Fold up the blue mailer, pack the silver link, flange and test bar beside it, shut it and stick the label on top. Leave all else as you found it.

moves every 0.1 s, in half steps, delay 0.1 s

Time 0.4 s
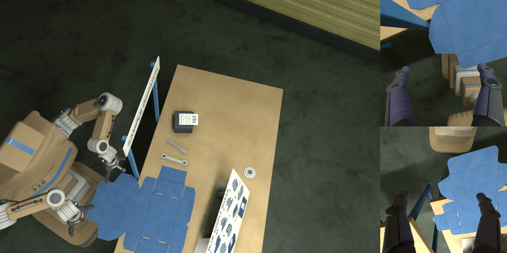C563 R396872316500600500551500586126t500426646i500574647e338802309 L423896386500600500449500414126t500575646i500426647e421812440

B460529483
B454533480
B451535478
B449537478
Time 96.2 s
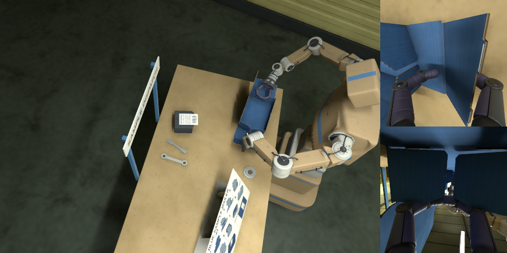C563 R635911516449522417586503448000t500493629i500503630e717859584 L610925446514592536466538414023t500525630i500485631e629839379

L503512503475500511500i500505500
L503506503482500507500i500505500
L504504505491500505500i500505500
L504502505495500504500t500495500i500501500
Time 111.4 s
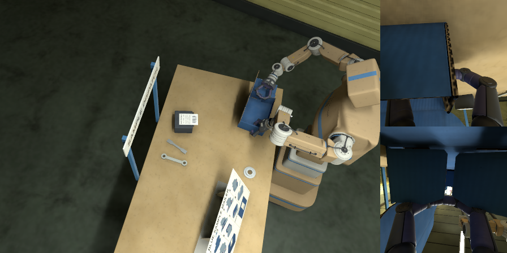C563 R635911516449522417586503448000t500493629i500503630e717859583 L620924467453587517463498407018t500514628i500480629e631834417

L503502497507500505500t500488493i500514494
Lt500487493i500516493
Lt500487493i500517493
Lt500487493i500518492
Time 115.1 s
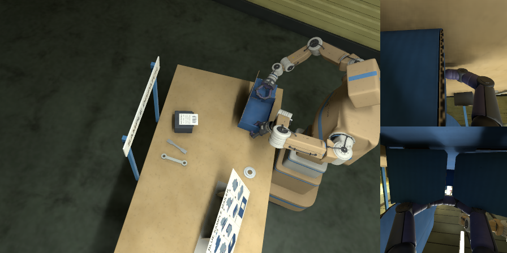C563 R635911516449522417586503448000t500493629i500503630e717859583 L619927466448583521462500407005t500509627i500488627e631838415

L504492502i500519488
R510520499
Lt500484489i500521486
hold
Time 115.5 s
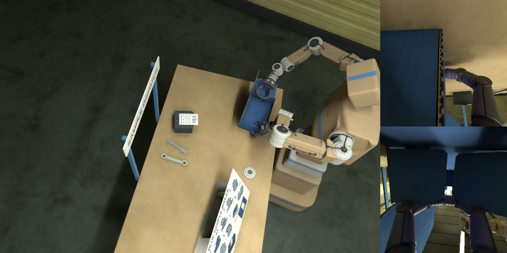C563 R635911517449522417586503448000t500493629i500503630e717859584 L619926466448583521463500407004t500508629i500487628e631837416

hold
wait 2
L503504503
L503512503501500504500
R507520499 L503516503e503512510
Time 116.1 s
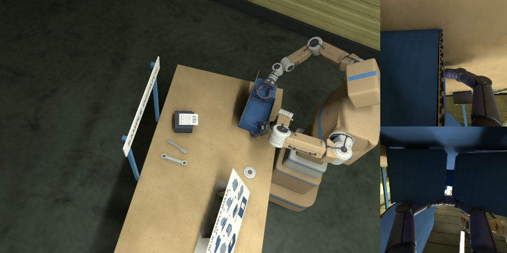C563 R635911516449522417586503448000t500493629i500503630e717859584 L619926466447582521463500407004t500508629i500487629e631838416

L503522503e503514510
L503522503500500503500
R507522499
hold
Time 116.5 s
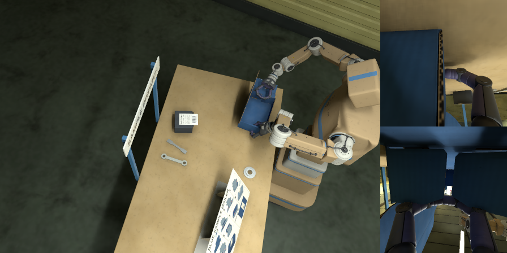C563 R635911516449522417586503448000t500493629i500503630e717859583 L619926466446582521463500407005t500508629i500487628e631837416

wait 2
R507520499 L503514503501500502500t500492495i500511494
R507518499 L503506503500500500500t500500501i500501500
R507516499 L503496503499500498500t500501500i500499500
R508514501 L503490503t500501500
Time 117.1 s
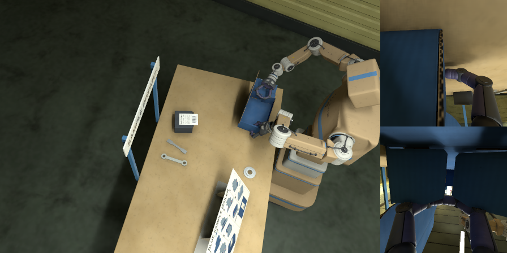C563 R635911516449522417586503448000t500493629i500503630e717859583 L619926466448582521463500407005t500508629i500487628e631837416

R510512499 L503490503
R509510498
R506508498
R506508498
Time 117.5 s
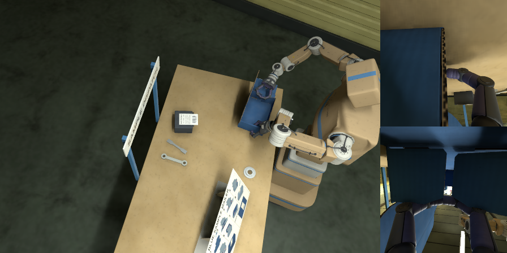C563 R635911517449522417586503448000t500493629i500503630e717859584 L620925466448583521463500407010t500511630i500485629e631836416

Lt500497498
R506508498
Li500502499
Lt500497498
Lt500498499i500502500
L502498499t500493496i500510496
L502500499t500488492i500518490
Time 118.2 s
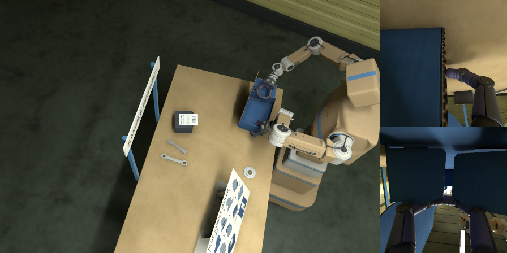C563 R635911517449521417586502448000t500493629i500503630e717859584 L620925466448583521463500407009t500511629i500485629e631836416

Lt500486491i500518489
Lt500487492i500516491
Lt500489493i500514493
Lt500490494i500512494
L502504499t500491495i500510495
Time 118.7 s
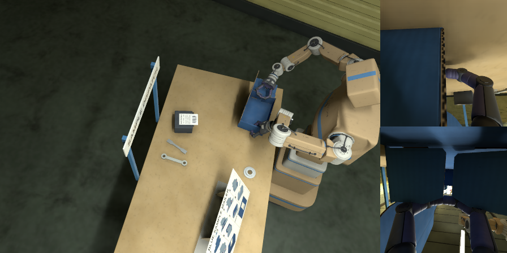C563 R635911517449521417586502448000t500493629i500503630e717859584 L619926466448583521463500407004t500509629i500489628e631836416

L502512499500500503500t500493495i500508496
L503518500501500504500t500494496i500507497
L503524500501500504500i500506498
Li500507497
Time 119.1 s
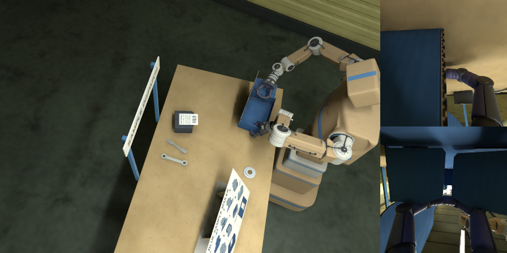C563 R635911517449521417586502448000t500493629i500503630e717859584 L619926466447582521463500407005t500510629i500488628e631837416

Lt500493497i500508496
Lt500492497i500509496
hold
Lt500492496
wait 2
R504512499 L503520497
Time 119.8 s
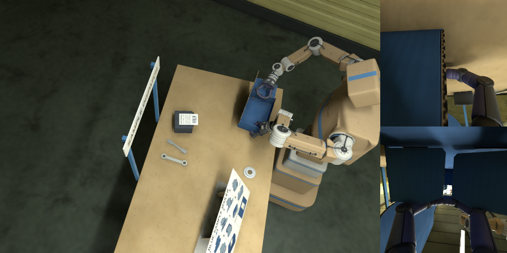C563 R635911517449521416586502448000t500493629i500503630e717859584 L619927466447582521463500407005t500510628i500489628e631838416

R504516499
R505518496 L503522497
R505520496
L504524499
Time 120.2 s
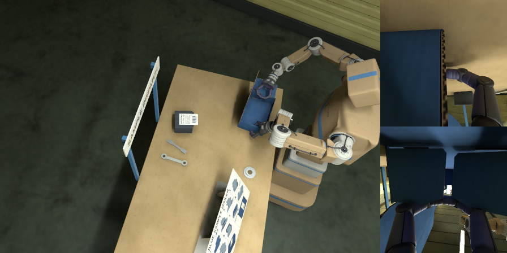C563 R635911517449521417586502448000t500493629i500503630e717859584 L619927466447582521463500407005t500510628i500489628e631838416

R506520498
L502526499502500506500
L502528499
hold
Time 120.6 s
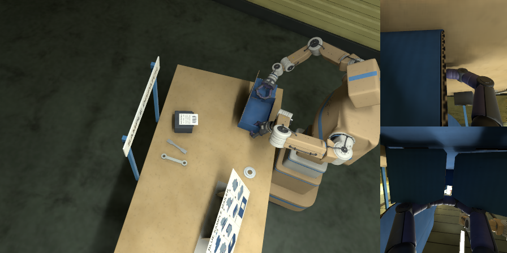C563 R635911517449522417586503448000t500493629i500503630e717859583 L619927466448582521463500407005t500510628i500489628e631838416

hold
hold
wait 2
R514496517495502497500t500513490i500480483 L503518500500500503500t500496498i500505498
R522476532494508492500t500502497i500494493 L503508500497500497500t500501500i500501500
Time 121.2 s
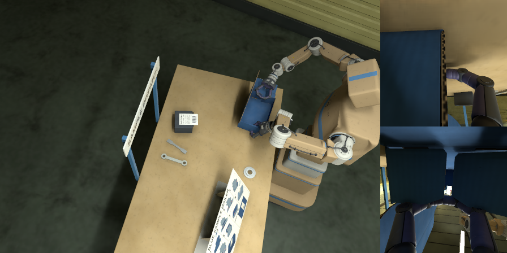C563 R635911517449522417586502448000t500493629i500503630e717859583 L619927466448583521463500407005t500510628i500489628e631838416

R523468536494518484500t500490501i500512500 L501496502498498494500t500502500i500498500
R522470532496528474500t500485502i500519501 L501488502496498493500t500504500i500495500
R527476535496540459500t500486503 L502486499493500485500t500512500i500488501
R530476538494548447500t500492501 L500490497490500479500t500522501i500479503
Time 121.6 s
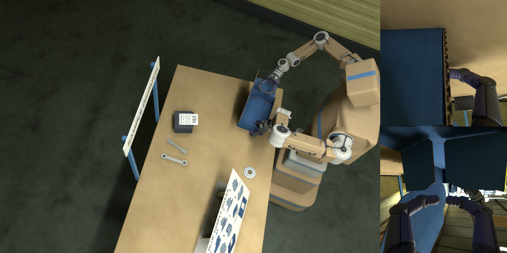C563 R639907524442526423578491438009t500485630i500511629e726853590 L619926467453587518463500407010t500513629i500487628e630836415

R529478541496554440500t500498500e542440522 L497494500489500475500t500518502i500484502
R528480542498556439500t500500499 L496496501490500472500t500510502
R526486543499552438500 L494496500491500474500
R526492549501550433500 L494498500491500474500i500499500e502494509
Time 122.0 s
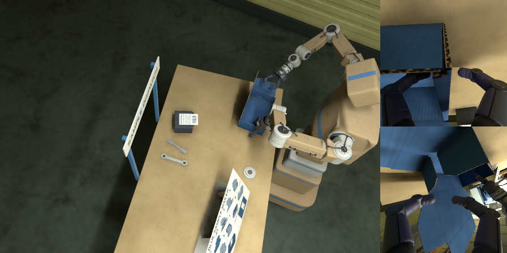C563 R644903533432550446540464416028t500477631i500522630e736842595 L619925467469594512463499407048t500533631i500469630e630834414

R524504553506546432500 L497500503488500473500
R525520560510542428500 L498500504484500475500t500499499
R523544564514530427500 L497500505482498476500
R521562568518518425500e391464448 L497500505483498477500
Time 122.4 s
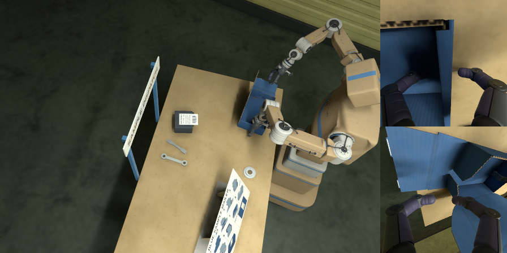C563 R651906548453584471485460409028t500478630i500522630e731830594 L619926468489599501463497407048t500533631i500468630e631833418

R518570558515510435500e390484441 L501500504491500487500
R516572547513508444500 L503500503
R512574524510504465500 L504502502500500500500
R506568508508502485500 L505504503
